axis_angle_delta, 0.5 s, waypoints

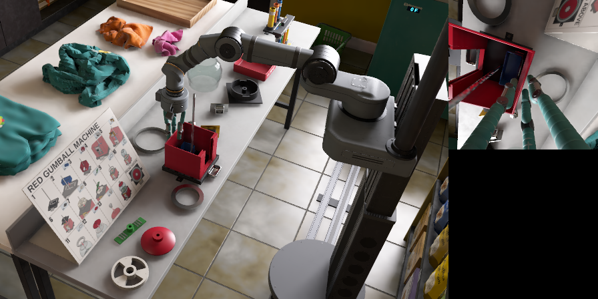R 694 -24 125, 0 1 -100, 64 77 1, 28. Base. Camera 245 1309 1362, 13 -72 -68, -96 -25 8

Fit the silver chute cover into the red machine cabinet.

position: 1.2 -4.5 8.7; rotation: 0.00 0.02 1.00 17.0; gripper: 6.8
base: 0.0 0.0 0.0
